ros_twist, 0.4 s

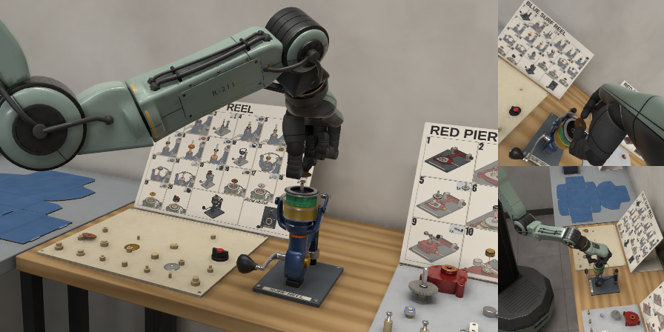R 701 157 200, 4 3 -100, 64 76 5, 12, tips 23 34 129, 24 77 131, 8 53 78, -13 51 70. Base. Camera 360 -660 440, 28 93 -25, 96 -28 5

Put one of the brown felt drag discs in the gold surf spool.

twist: {linear: {x: 0.001, y: -0.002, z: -0.037}, angular: {x: 0.00, y: 0.00, z: 0.00}}
gripper: {position: 0.008}
thumb: {thumb_x: 0.000, thumb_y: 0.000, thumb_z: 0.000}
index: {index_x: 0.000, index_y: 0.000, index_z: 0.000}
middle: {middle_x: 0.000, middle_y: 0.000, middle_z: 0.003}
ring: {ring_x: 0.000, ring_y: -0.002, ring_z: 0.003}
cmd_vel: {linear: {x: 0.000, y: 0.000}, angular: {z: 0.000}}
